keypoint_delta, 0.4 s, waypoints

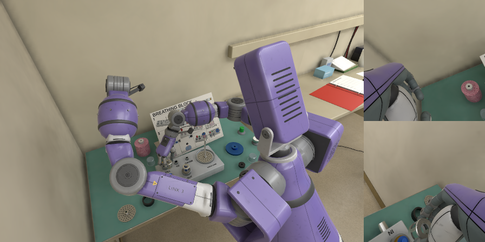R -113 736 638, 1 100 0, -62 1 -78, 26, tips 15 24 124, 24 65 126, 6 65 126, -10 41 64. L -282 487 671, 0 100 0, 64 0 -76, 12, tips 17 -28 106, 17 -66 108, 6 -43 74, -10 -41 66. Base. Camera 910, -4 61 79, 100 7 0

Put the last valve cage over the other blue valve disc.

R500543499493501498503500501t500502500i500499500m500500500r500500499 L500500500t500501500i500501500m500500500r500500499
